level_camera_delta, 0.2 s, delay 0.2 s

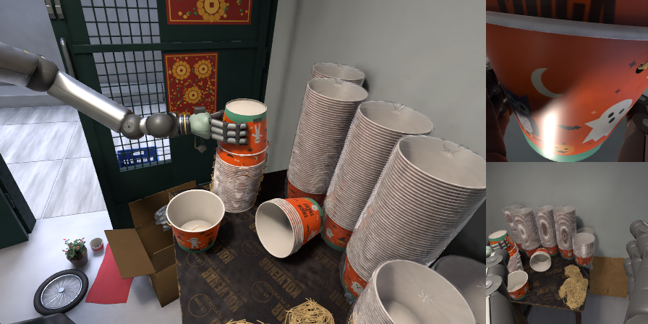R -294 73 32, 89 7 45, 45 0 -89, 126, tips 0 -75 145, 23 74 147, 0 74 147, -23 74 147. L 21 399 748, 99 -5 16, -16 0 99, 123, tips 0 74 146, 23 -72 147, 0 -67 146, -23 -64 147. Camera 716, 5 59 81, 100 -8 0

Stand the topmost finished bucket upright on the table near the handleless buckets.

R501500500500500500500 L503495496500466500485t500493503i500501500m500508502r500506501
